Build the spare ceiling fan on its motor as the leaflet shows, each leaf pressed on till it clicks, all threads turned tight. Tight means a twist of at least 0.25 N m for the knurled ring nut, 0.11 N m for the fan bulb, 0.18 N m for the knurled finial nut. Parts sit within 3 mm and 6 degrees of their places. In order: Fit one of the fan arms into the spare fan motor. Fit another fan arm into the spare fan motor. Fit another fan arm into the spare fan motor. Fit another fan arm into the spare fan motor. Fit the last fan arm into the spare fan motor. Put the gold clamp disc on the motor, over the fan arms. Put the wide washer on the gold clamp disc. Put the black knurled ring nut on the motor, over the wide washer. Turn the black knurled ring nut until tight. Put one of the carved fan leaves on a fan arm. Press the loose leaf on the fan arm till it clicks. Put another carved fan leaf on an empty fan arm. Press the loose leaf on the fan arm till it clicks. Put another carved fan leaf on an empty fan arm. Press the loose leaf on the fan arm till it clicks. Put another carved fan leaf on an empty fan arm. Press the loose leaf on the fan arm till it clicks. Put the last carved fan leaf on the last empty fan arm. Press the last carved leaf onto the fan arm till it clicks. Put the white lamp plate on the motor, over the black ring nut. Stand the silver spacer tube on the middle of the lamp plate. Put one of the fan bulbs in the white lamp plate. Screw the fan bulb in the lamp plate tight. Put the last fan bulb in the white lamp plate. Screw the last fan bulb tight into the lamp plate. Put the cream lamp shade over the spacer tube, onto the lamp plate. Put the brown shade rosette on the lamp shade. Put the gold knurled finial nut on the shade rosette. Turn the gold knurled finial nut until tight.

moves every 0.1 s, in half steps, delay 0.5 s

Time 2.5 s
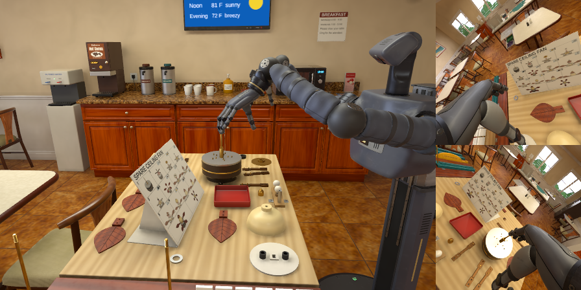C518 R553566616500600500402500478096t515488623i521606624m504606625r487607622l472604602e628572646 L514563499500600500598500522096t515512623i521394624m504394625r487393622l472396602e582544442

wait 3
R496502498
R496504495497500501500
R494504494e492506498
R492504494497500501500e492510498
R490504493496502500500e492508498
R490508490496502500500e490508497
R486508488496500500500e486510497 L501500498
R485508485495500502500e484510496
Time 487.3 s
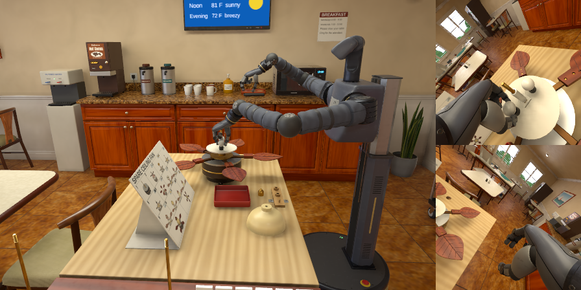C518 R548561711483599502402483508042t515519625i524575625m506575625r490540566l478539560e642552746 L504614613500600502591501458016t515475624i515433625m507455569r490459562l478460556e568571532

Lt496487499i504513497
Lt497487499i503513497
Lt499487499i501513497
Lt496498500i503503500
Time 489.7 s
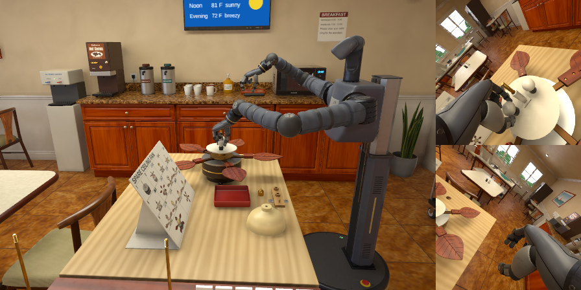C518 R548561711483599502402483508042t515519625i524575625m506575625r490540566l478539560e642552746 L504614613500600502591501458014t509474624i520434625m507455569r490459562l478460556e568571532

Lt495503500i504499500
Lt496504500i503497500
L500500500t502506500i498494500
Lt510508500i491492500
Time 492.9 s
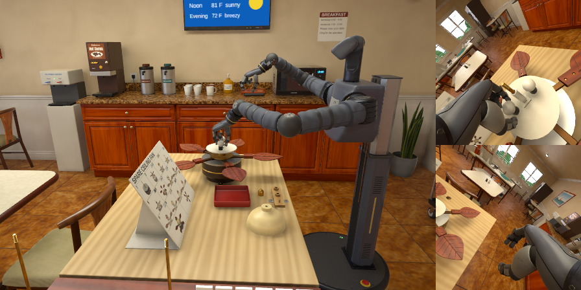C518 R548561711483599502402483508042t515519625i524575625m506575625r490540566l478539560e642552746 L503614613500600502591501458022t514479624i516429626m507455569r490459562l478460556e568571532

Lt497490498i504511497
Lt497489498i504511497
Lt497488498i504511497
Lt498488498i503511497
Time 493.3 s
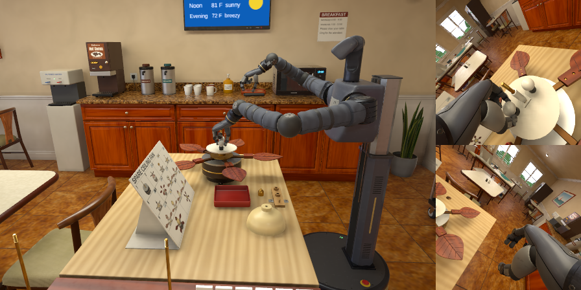C518 R548561711483599502402483508042t515519625i524575625m506575625r490540566l478539560e642552746 L504614613500600502591501458016t514475624i515433625m507455569r490459562l478460556e568571532

Lt499488498i502512497
hold
Lt498502501i502500500
Lt497505501i502496500
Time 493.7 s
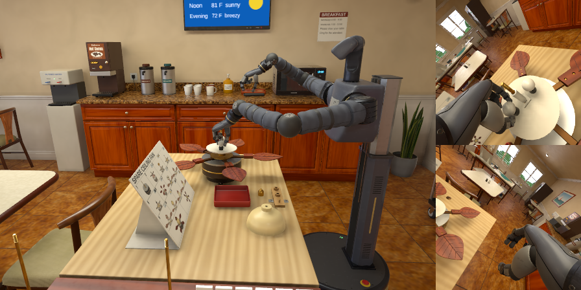C518 R548561711483599502402483508042t515519625i524575625m506575625r490540566l478539560e642552746 L503614613500600502591501458014t509474624i520434625m507455569r490459562l478460556e568571532

Lt498505500
Lt503505500i498496500
Lt508504500i493496500
Lt511503500i490497500
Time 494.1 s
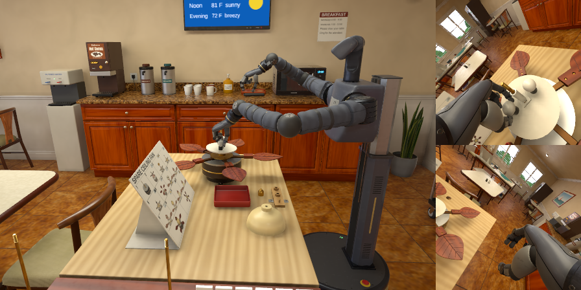C518 R548561711483599502402483508042t515519625i524575625m506575625r490540566l478539560e642552746 L503614613500600502591501458011t504471624i525436625m507455569r490459562l478460556e568571532

Lt509501500i492500500
Lt505496499i496504499
Lt502491499i499510499
Lt501487498i501513498
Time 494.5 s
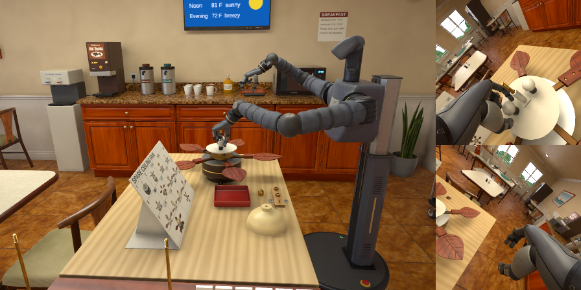C518 R548561711483599502402483508042t515519625i524575625m506575625r490540566l478539560e642552746 L503614613500600502591501458020t505477624i525431625m507455569r490459562l478460556e568571532

Lt498489498i501511498
hold
hold
L501500498
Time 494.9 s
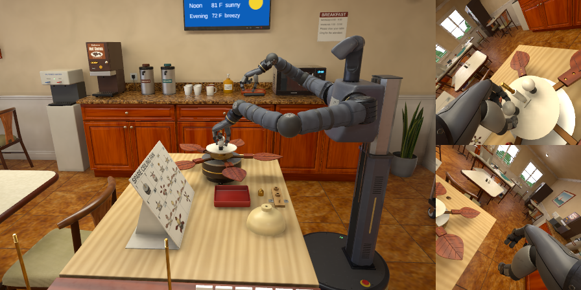C518 R548561711483599502402483508042t515519625i524575625m506575625r490540566l478539560e642552746 L503614613500600502591501458019t515477624i516431625m507455569r490459562l478460556e568571532

Li502511497
Lt498490498
hold
Li502510497
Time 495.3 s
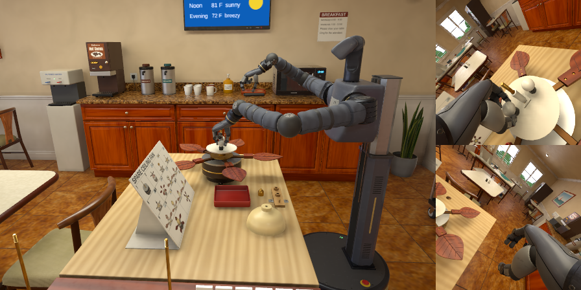C518 R548561711483599502402483508042t515519625i524575625m506575625r490540566l478539560e642552746 L503614613500600502591501458015t514474624i515433625m507455569r490459562l478460556e568571532

hold
Lt501492498i501509498
Lt501498499i501503499
Lt500504500i501497500
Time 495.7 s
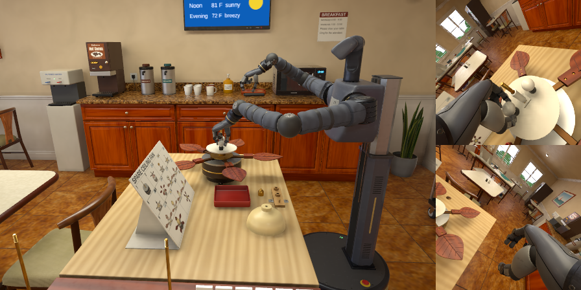C518 R548561711483599502402483508042t515519625i524575625m506575625r490540566l478539560e642552746 L504614613500600502591501458015t513474624i516433625m507455569r490459562l478460556e568571532

Lt499505500i500496500
Lt500504500
Lt501503500i498498500
Lt503501500i498499500
Li498499500
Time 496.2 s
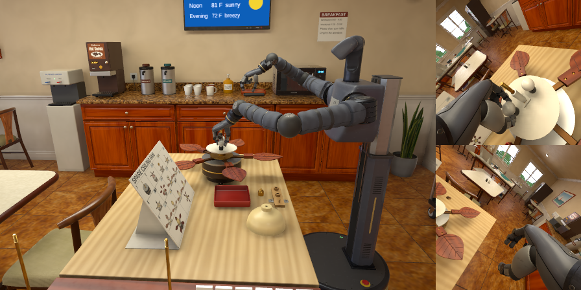C518 R548561711483599502402483508042t515519625i524575625m506575625r490540566l478539560e642552746 L504614613500600502591501458016t512474624i517433625m507455569r490459562l478460556e568571532

Lt500499500i500499500m500500501
Lt500499500i499499500m500501505r500501503l500500501
Ll500500502
Lr500500501
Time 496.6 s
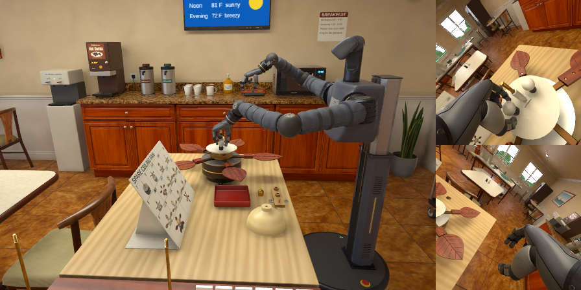C518 R548561711483599502402483508042t515519625i524575625m506575625r490540566l478539560e642552746 L504614613500600502591501458023t513480624i516429625m507455569r490459562l478460556e568571532

Lt501504501i501495501m499500505
Lt501514502i501488502m499496521l501501501
Lt501521502i504478501m498476542r500500501
Lt500526499i507476499m499446543
Lt500519497m499448528r500500502
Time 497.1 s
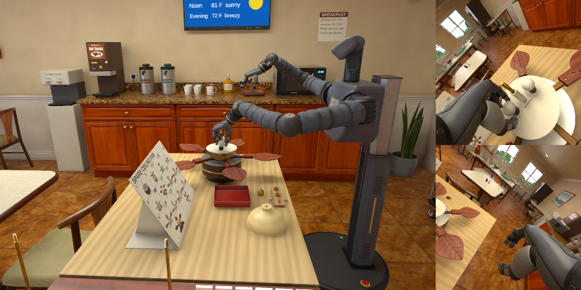C518 R548561711483599502402483508042t515519625i524575625m506575625r490540566l478539560e642552746 L504614613500600502591501458022t514479624i515428625m507456574r490460565l478460558e568571532

Lt500511497i505491498m502461510
Li502495499m502484500
hold
Lt500501500
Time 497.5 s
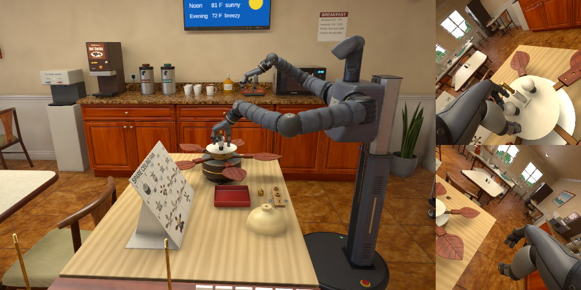C518 R548561711483599502402483508042t515519625i524575625m506575625r490540566l478539560e642552746 L503614613500600502591501458055t515497626i518409627m504445607r490459565l479461559e568571532

hold
hold
L496496498497480501500t500488502i500507501m500506500
L494492499496454500500i500512501m500511500
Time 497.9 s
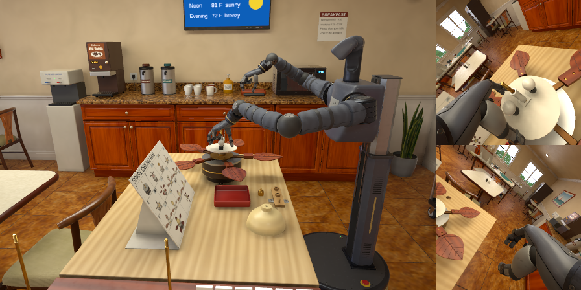C518 R548561711483599502402483508042t515519625i524575625m506575625r490540566l478539560e642552746 L503615613500600502591501458096t515511623i524395625m506395626r490459566l479461559e568571532

L497494501496432498500t500487501m500511500
L501498503498420499500t500490500i500505499m500512500
L500498500499426502500t500491500i500506499m500512500
L500498500499442502500t500491499i500509499m500512499
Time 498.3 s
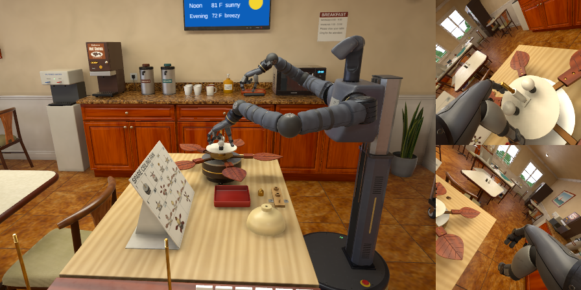C518 R548561711483599502402483508042t515519625i524575625m506575625r490540566l478539560e642552746 L503614613500600502592501460096t515512623i523396625m506394625r490459566l479461559e568571532

L501500498500468500500t500491500i500509500m500512500
Lt500491500i500511500m500510500
L501500498498498499500t500492500i500506500m500505500
L500500500t500498500i500505500m500503500
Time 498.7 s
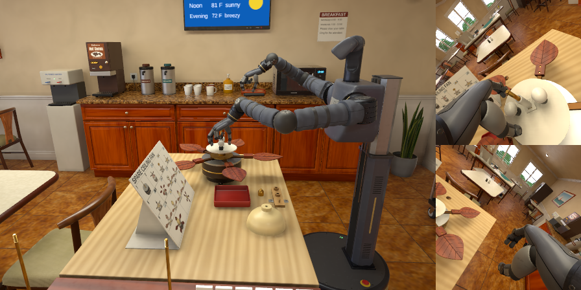C518 R548561711483599502402483508042t515519625i524575625m506575625r490540566l478539560e642552746 L503613613501600500600499509071t515495625i523409626m506410626r490459566l479461559e566570541

Lt500497500i500504500
Lt500497499m500503499r500500499
Lt500495500i500506500m500505500r500501500
Lt500496500i500506500
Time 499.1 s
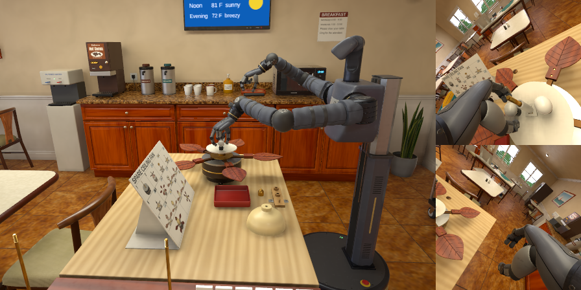C518 R548561711483599502402483508042t515519625i524575625m506575625r490540566l478539560e642552746 L503613612500600500596500529046t515484625i523422626m506424625r490459566l479461559e565570547

Lt500496500i500506499m500504500
Lt500495500i500506500m500505500
Lt500501500i500505500m500505500
Li500499500m500504500
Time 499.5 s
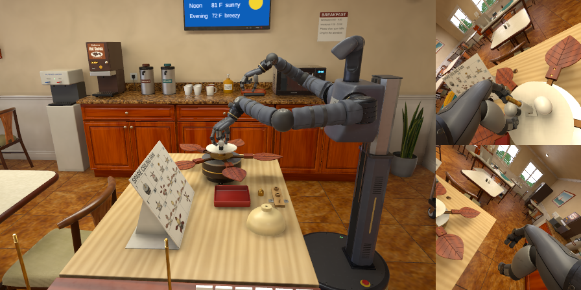C518 R548561711483599502402483508042t515519625i524575625m506575625r490540566l478539560e642552746 L503613613500600500595500530037t515479624i523427626m506427625r490459566l479461559e565570548

Lt500492498i500503499m500502499r500499499
Lt501479495i499508498m500505498r500500497l500500498
Lt502477494i499510497m500506497
L500500500500502500500t502481495m500508497r500500497l501500497
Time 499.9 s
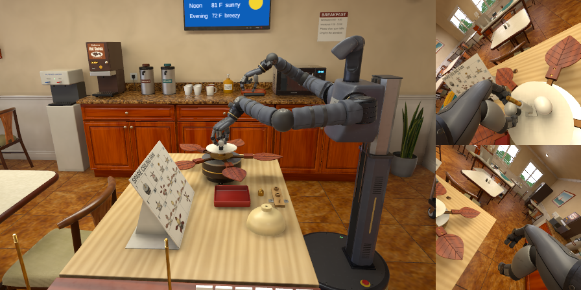C518 R548561711483599502402483508042t515519625i524575625m506575625r490540566l478539560e642552746 L503613613500600500595500530028t515476625i523434626m506433625r490460566l479461559e565570548

L500500500500510500500t502481495i499511497m499509497r500500497e501494489
L500500500500520500500r500500497l501499498e501494480
L500500500500532500500t502480494i498511497r500500497l500500498
L500500500500540500500
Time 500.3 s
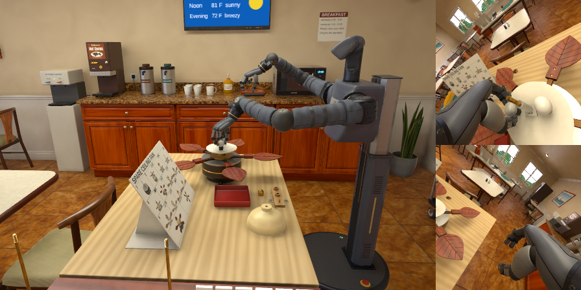C518 R548561711483599502402483508042t515519625i524575625m506575625r490540566l478539560e642552746 L503613612500600500595500530025t515474624i524434626m506434625r490460564l479461558e565570548

L501500498500542500500t502479494i498512497r500500497l500500498
L501500498500544500500i498512496m500509496l500499498
L500500500501544498500t502477493i498513496m500510496r499499498l500499498
L500500500503542499500t502474491i498515495m500511495
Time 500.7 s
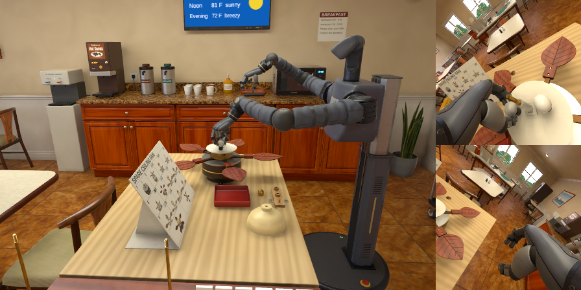C518 R548561711483599502402483508042t515519625i524575625m506575625r490540566l478539560e643551746 L503613613500600499598500519024t515474624i524435625m506435625r491460561l479460555e565569546

L501500498502542501500t502473491r500499499l500499499e505500473
L503500499500544500500m500511495r500498499
L502500501500544500500l500499499
L500500500500542500500
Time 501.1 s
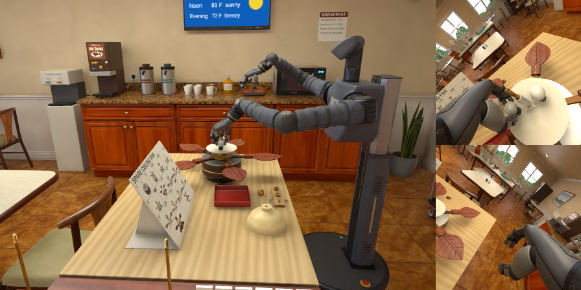C518 R548561711483599502402483508042t515519625i524575625m506575625r490540566l478539560e643552746 L503613613500600499599500487024t515474624i524434625m505435625r491460558l479460552e566570539

L500500500500534500500
L500500500500526500500
L500500500500514500500
hold
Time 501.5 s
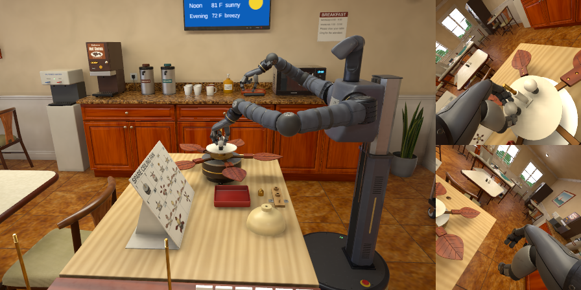C518 R548561711483599502402483508042t515519625i524575625m506575625r490540566l478539560e643552746 L503613613500600499590500456024t515474624i524435625m506435625r490458556l478459551e567570534

hold
Lt502480494i498511497m500508497
Lt501493498i499504499m500503499
Lt500501500i500499500m500499500
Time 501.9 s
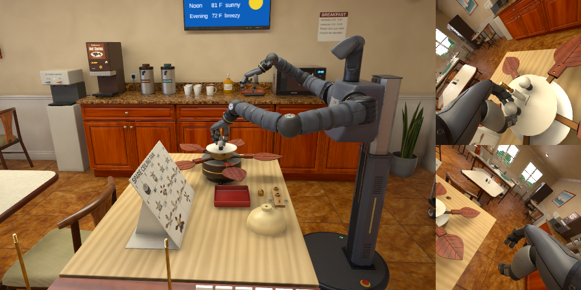C518 R548561711483599502402483508042t515519625i524575625m506575625r490540566l478539560e643552746 L503613613500600499577500436024t515474624i524435625m506435625r490458556l478458551e568572532

Lt500502500i500498500m500498500
Lt500503500i500497500m500497500
Lt500503500i500496500m500496500
Lt500504500i500494500m500494500r500500503l500502504
Li500496500r500501504l500501503
Lt500501500r500502507l501502505
Lm501499500l500500503
Lr500501505l500500503
Lr500500502l500500502
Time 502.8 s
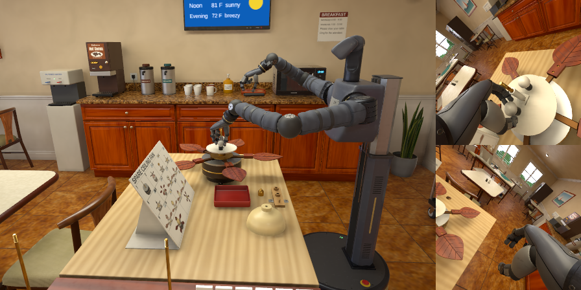C518 R548561711483599502402483508042t515519625i524575625m506575625r490540566l478539560e643552746 L503613613500600499577500436032t515478624i524431626m506431625r490458556l478458551e568572532

Lr500500502
Ll500500501
hold
L500500500500498500500l501500501
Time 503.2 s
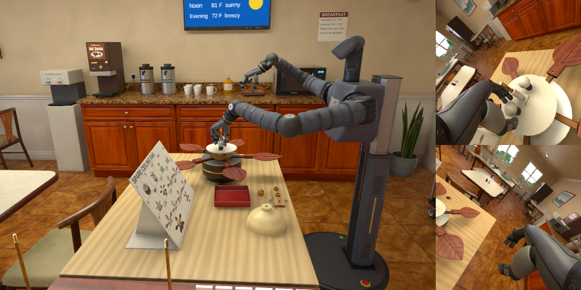C518 R548561711483599502402483508042t515519625i524575625m506575625r490540566l478539560e643552746 L503613613500600499577500436039t515480624i524427626m506427625r490460563l478460556e568572532

L500500500500482500500l501501501
L501498498500460500500
L503498499500438500500e494484515
L500500500500422500500
L499498502500416500500
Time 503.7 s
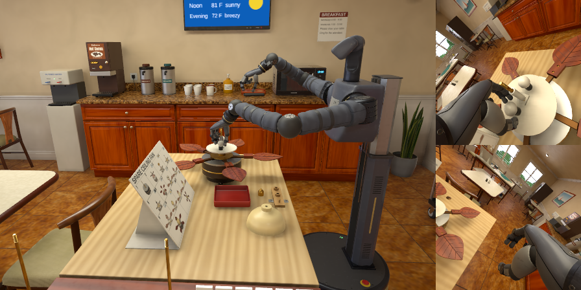C518 R548561711483599502402483508042t515519625i524575625m506575625r490540566l478539560e643552746 L503613613500600499577500436039t515480624i524427626m507426625r490460566l478460559e568572532

L500500500500418500500
L500500500499430502500
L500500500499448502500
L501500498498472499500
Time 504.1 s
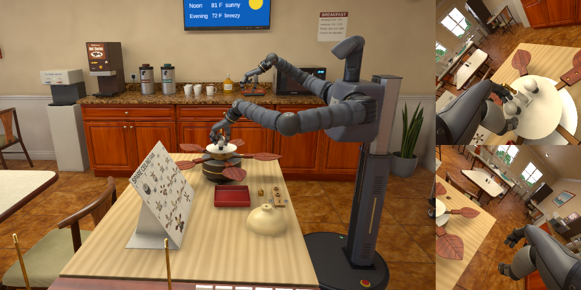C518 R548561711483599502402483508042t515519625i524575625m506575625r490540566l478539560e643552746 L503613612501600500594499467039t515480624i524427626m507426625r490460566l479461559e567570533

L501500498498490499500
hold
hold
Lt500496500i500505500m500504500
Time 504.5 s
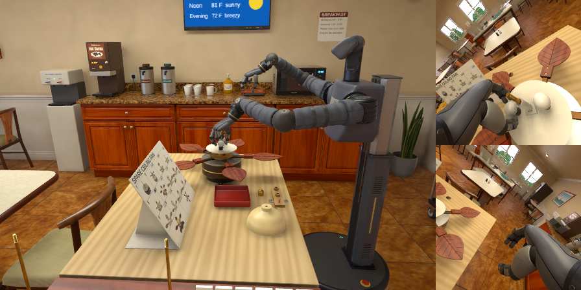C518 R548561711483599502402483508042t515519625i524575625m506575625r490540566l478539560e643552746 L503613613500600500598500522039t515480624i524427626m507426625r490460566l479461559e565569544

Lt500495500i500506500
Lt500495500i500506500m500504500
Lt500496500i500506500m500504500
Lt500501500i500503500m500504500
Li500501499m500504500
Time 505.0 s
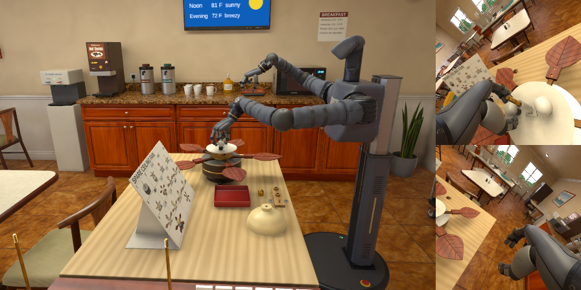C518 R548561711483599502402483508042t515519625i524575625m506575625r490540566l478539560e643552746 L503613612500600500595500530039t515480624i524427626m507426625r490460566l479461559e565569548

Lm500505500
Lt501495499i499504499m500501500
Lt501484497i499509499m500504498r500500498l500500498
Lt502476493i498512497m499508496r500500497
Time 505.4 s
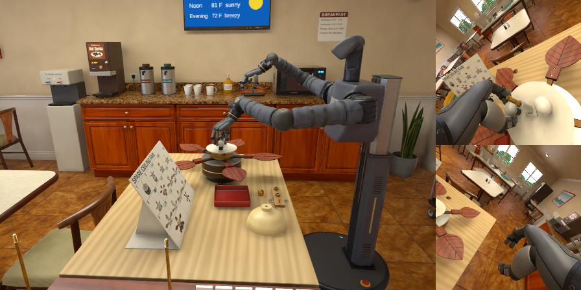C518 R548561711483599502402483508042t515519625i524575625m506575625r490540566l478539560e643552746 L503613612500600500596500530029t515476624i524433626m507432625r490460566l479461559e565569548

L500500500500502500500t502480495i498510497m499507497r500500497l501500497
L500500500500510500500i498512497m500508497r500500497
L500500500500520500500t502481495r500500497l501499498e500494482
L500500500500532500500m500508497r500500497l500500498
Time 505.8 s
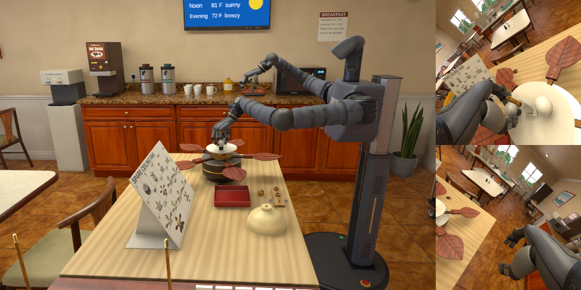C518 R548561711483599502402483508042t515519625i524575625m506575625r490540566l478539560e643552746 L503613612500600500596500530028t515477624i524434625m507435625r490460566l479461559e565569548

L500500500500540500500
L500500500501542498500i498512496r500500497l500500498
L500500500501542498500
L502500501500544500500
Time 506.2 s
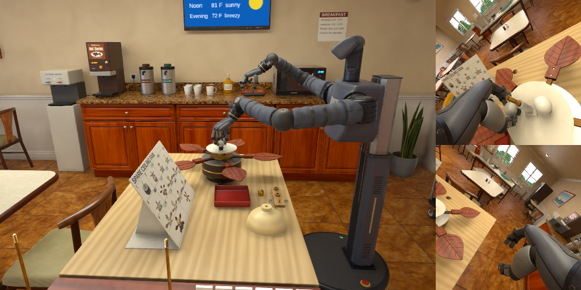C518 R548561711483599502402483508042t515519625i524575625m506575625r490540566l478539560e643552746 L503613612500600500596500527025t515475624i524435626m506435625r490460563l479461556e565569547

L503500499500544500500r500499498l500499498
L500500500502544501500e505498473
L500500500502542501500t501479494l500499499
L503500499500542500500t501476493i498514496m500509497r499499499l500499499
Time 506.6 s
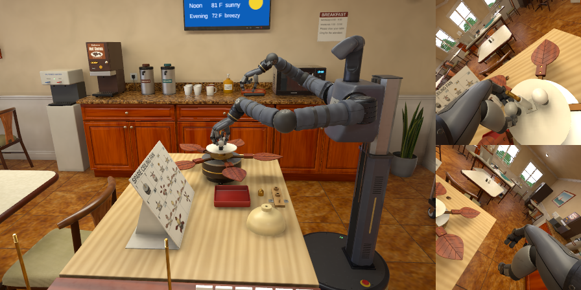C518 R548561711483599502402483508042t515519625i524575625m506575625r490540566l478539560e642552746 L503613612500600499600500500025t515475624i524435626m506435625r490460560l479461554e566569541

L502500501501542498500t500474492i498516495m500510496
L502500501501536498500t500473491m500511496r499498499
L502500501500528500500i498517494
Lt499474491
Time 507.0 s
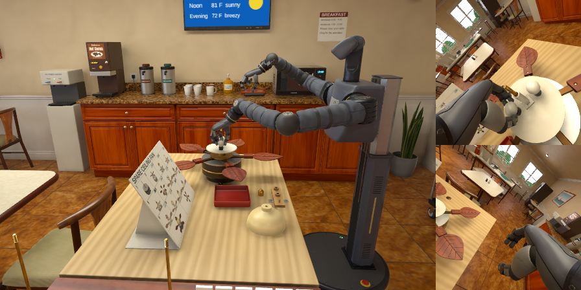C518 R548561711483599502402483508042t515519625i524575625m506575625r490540566l478539560e642552746 L503613613500600499594500467025t516475624i524435626m506436625r491460557l479460552e567570535

L504500500500506500500
hold
hold
L503498499500500500500
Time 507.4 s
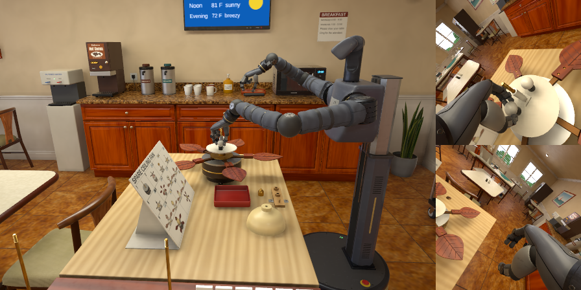C518 R548561711483599502402483508042t515519625i524575625m506575625r490540566l478539560e642552746 L502613613500600500581500441024t517474624i524434626m506436625r490459556l478459551e568571532

hold
hold
hold
Lt498478493i498515495m500509496r500499500
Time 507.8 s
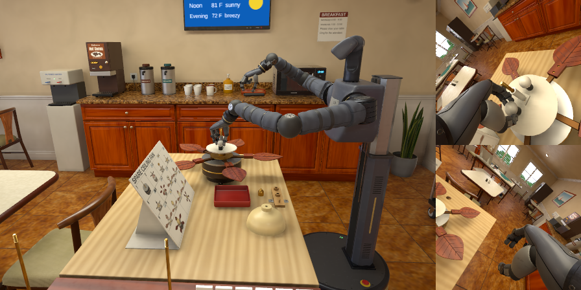C518 R548561711483599502402483508042t515519625i524575625m506575625r490540566l478539560e642552746 L502613612500600500577501436024t517474624i524435626m506436625r490458556l478459551e568571531

Lt499491498i499506499m500504499
Lt500501500i500499500m500499500r500501500
L502500501t500502500i500498500m500498500r500501500
Lt500503500i500497500m500497500
Lt500503500i500497500m500496500
Lt499505500i500494500m500493500r500500503l500501501
Lt499503500i499495499m500495500r500501504l501502505
Lt498501500i499497499r500501507l500501504
Ll500501503
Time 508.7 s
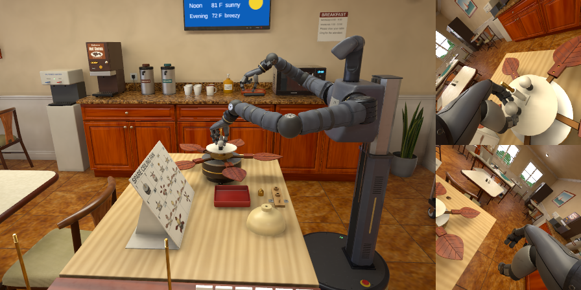C518 R548561711483599502402483508042t515519625i524575625m506575625r490540566l478539560e642552746 L502613613500600500577501436029t517476625i525432626m506433625r490458556l478459551e568571531

Lr500501505l500500502
Li500501500r500500502
Lr500500502l501500502
hold
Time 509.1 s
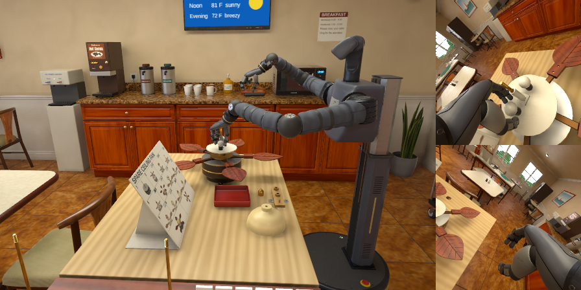C518 R548561711483599502402483508042t515519625i524575625m506575625r490540566l478539560e642552746 L503613613500600500577500436039t516480625i524426625m506427625r490459560l478460554e568571532

Ll500500502
L500498500500498500500l500500502
L500500500500482500500
L502500501498460499500
L504500502498434499500
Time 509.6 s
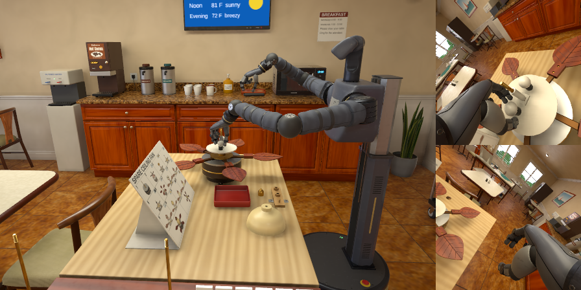C518 R548561711483599502402483508042t515519625i524575625m506575625r490540566l478539560e642552746 L503613613500600500577500436038t515480625i524427625m506427625r490460566l479461557e568571532

L502498501500414500500
L502500501500418500500
L500500500500434500500e491492547
L499500497499460502500
L499500497499484502500
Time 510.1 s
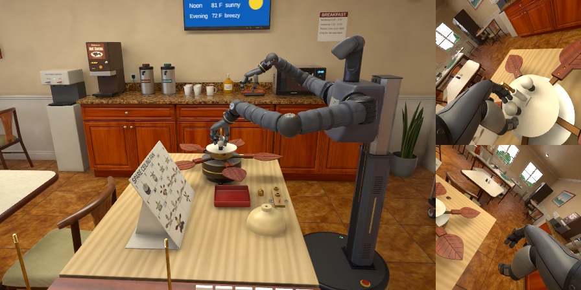C518 R548561711483599502402483508042t515519625i524575625m506575625r490540566l478539560e642552746 L503614613500600500585500448038t515480625i524427625m506427625r490460566l478461559e567571532

hold
hold
Lt500497500i500502500m500503500
Lt500494500i500504500m500505500
